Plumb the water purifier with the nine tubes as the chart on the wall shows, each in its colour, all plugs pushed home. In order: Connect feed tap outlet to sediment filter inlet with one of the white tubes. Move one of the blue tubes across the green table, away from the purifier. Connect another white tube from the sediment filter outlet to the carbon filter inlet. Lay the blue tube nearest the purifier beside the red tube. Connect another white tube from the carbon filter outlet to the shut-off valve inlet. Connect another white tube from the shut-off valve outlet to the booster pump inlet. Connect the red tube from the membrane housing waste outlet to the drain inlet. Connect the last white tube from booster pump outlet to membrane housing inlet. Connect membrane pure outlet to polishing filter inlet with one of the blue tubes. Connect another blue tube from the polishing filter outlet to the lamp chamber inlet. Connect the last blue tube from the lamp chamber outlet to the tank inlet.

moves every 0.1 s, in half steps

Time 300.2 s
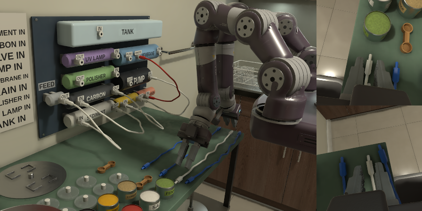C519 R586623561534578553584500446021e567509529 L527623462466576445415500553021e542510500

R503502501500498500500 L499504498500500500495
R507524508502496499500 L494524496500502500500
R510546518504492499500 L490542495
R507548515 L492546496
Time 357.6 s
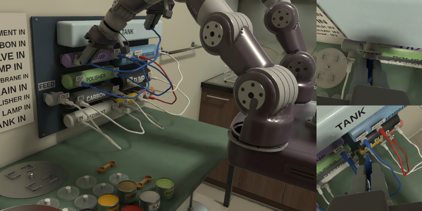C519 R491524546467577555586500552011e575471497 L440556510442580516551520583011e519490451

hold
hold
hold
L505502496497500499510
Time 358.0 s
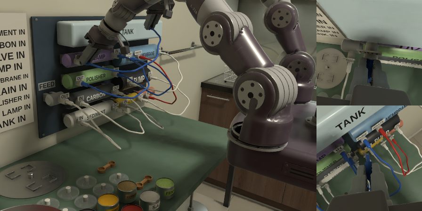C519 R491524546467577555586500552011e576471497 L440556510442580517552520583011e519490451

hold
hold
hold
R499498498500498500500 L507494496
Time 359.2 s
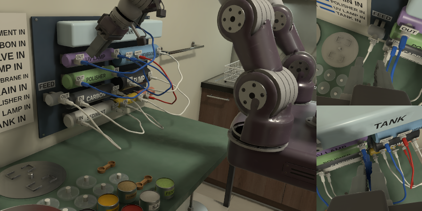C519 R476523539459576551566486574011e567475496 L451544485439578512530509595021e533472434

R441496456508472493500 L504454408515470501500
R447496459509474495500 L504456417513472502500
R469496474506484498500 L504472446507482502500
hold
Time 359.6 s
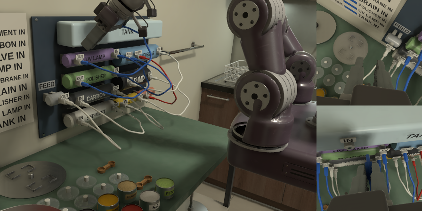C519 R465522531454575548552479583011e560480494 L452537469436576508512500599021e539467424

hold
R503498503
hold
hold
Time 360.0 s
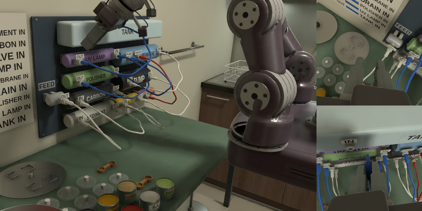C519 R465522531454575547552479583011e560480494 L451537470436576507512500599021e539468424

hold
hold
R504498501
R506498500 L504496501
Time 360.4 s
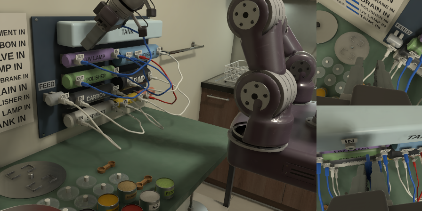C519 R465522531454575548552479583011e560480494 L451537469436576507512500599021e539468424

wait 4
L502498499
hold
hold
hold
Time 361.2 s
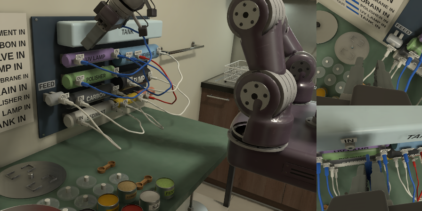C519 R465522531454575548552479583011e560480494 L452536469436576507512500599021e540467424

R489514491
R474530485501500502500
R467536483503498503500
R468530485
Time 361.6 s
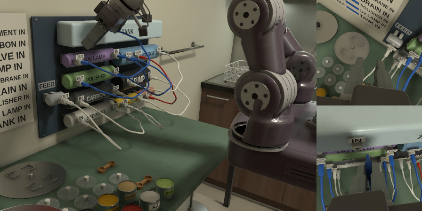C519 R460527529453574548552479583011e556483493 L452536469436576507512500599021e540467424

R477520493
R484508501
R487502506
R489500510
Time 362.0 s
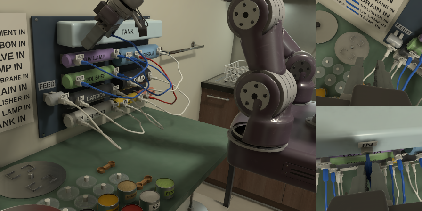C519 R456530528453574548551479583011e551488493 L452536469436576507512500599021e540467424

R485498511
R481498513
R476498516497502499500
R472498518497500499500
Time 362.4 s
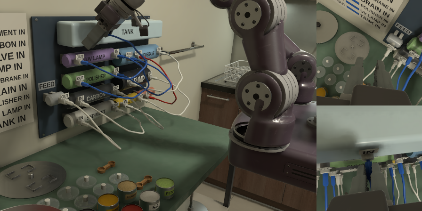C519 R453530530455576547552479583011e546494495 L452536469436576507512500599021e539468424

R473498519501496504500
R475500519506490511500 L493504504499500498500
R476502518509494514500
R479502513508502512500
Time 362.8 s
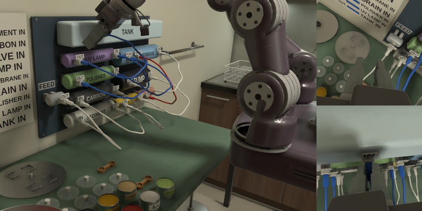C519 R452530531452574547550479584011e546494496 L453536469436576507512500599021e539468424

R480500511504508507500 L495502504
R480498511499508503500
R480498511499504503500
R480498511501502504500
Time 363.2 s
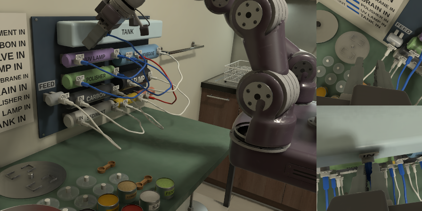C519 R452530531456575549554479582011e544497495 L453536469436576507512500599021e539468424

hold
hold
R493498504502494506500
R504498499502492506500
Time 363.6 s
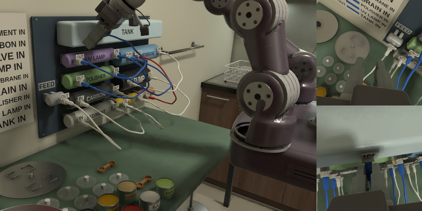C519 R452530531455575549553479582011e545496495 L452536469436576507512500599021e539468424

R506498498501494504500
hold
R505498496
hold
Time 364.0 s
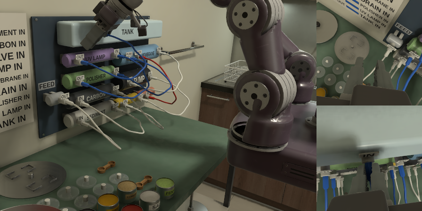C519 R452530531452574548552479583011e548492495 L451536469436577507511500599021e539468424

hold
R505498496500500500510
hold
hold
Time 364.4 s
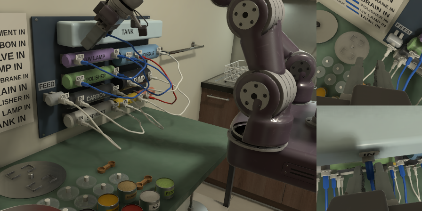C519 R452530530452573548552479583021e548491494 L452536469436577507512500599021e539467424

hold
R508494499 L504498499
R536472488500502500500 L513498489
R567450480498504501500 L527498479
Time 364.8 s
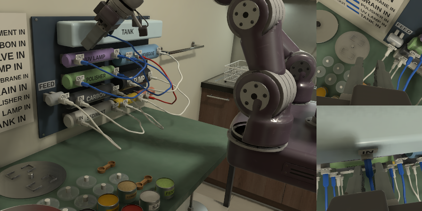C519 R454530530453574548552479583021e551488494 L452536469436577507512500599021e540467423

R596462492496508501500 L538496473500502500500
R613490512495514504500 L540498474
R617506525493518504500 L537500477
R615510530492520502500 L534500481500500500500
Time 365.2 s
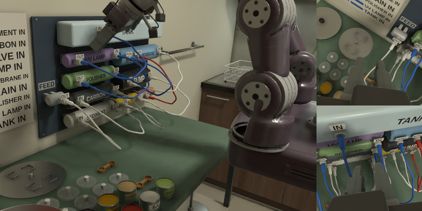C519 R474524529454573550558483580021e570473493 L459536463436577508513500599021e546465418

R612510529492522502500 L534500481500502500500
R614510526490522503500 L535498478
R617506523491522505500 L536498476
R619508524493522504500 L536498476
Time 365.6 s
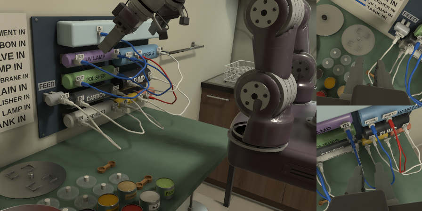C519 R500527536459575552571491570021e588466492 L466536458436576509514500599021e553464413

R617508525493522504500 L537498477
R616510525493522504500 L535498478500502500500
R614510526493522504500 L535498478
R606508522493522504500 L531500479
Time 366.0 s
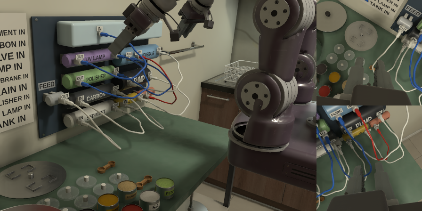C519 R524529541463576554581497559021e606463489 L474536454436576509515500599021e559463408

R569504513495516504500 L520500485
hold
R503500501499502498500
hold
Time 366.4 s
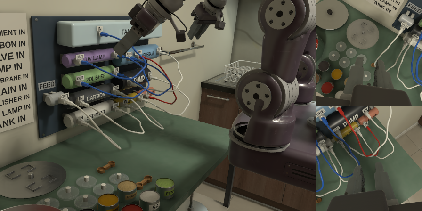C519 R533530543465576554584500554021e612463487 L477536452436576509515500599021e562463406

hold
hold
hold
hold
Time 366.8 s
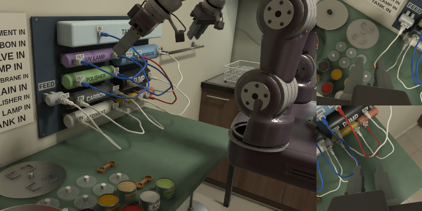C519 R532530543465576554584500554021e612463487 L476536452436576509515500599021e562463406

hold
hold
hold
hold
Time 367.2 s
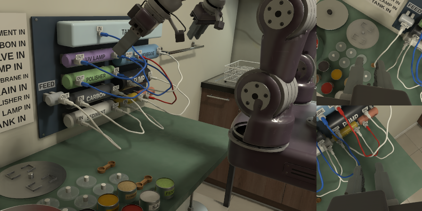C519 R532530543465576555584500554021e612463487 L476536452436576509514500599021e562463406

hold
hold
hold
hold
